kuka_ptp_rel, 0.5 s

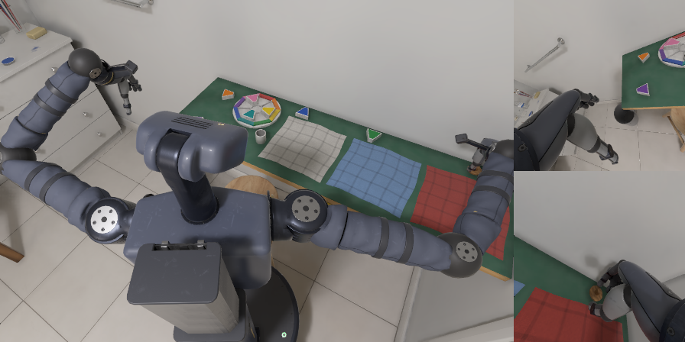R joints 99 110 -87 74 84 -55 0, 320 -807 900, 11 -8 -99, 79 -59 14, 20, tips 15 22 125, 15 72 125, 6 43 75, -10 40 66, -21 39 60. L joints 113 63 -76 110 84 -93 46, 500 286 1063, 0 0 -100, -100 0 0, 96, tips 15 12 123, 21 -106 124, 4 -106 125, -13 -107 122, -28 -104 102. Torso joints 539. Base. Camera -246 -140 1643, 60 3 -80, -1 -100 -5

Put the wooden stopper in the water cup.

R: PTP_REL {A1 -0.06, A2 -5.23, A3 -2.34, A4 -10.70, A5 3.47, A6 1.84, A7 -4.94}
R: GRIP(18.4)
R: SET_thumb({thumb_x 0.5, thumb_y 0.9, thumb_z -0.3})
R: SET_index({index_x 0.6, index_y -1.7, index_z -0.4})
R: SET_middle({middle_x 0.1, middle_y 0.1, middle_z -0.2})
R: SET_ring({ring_x 0.0, ring_y 0.0, ring_z -1.0})
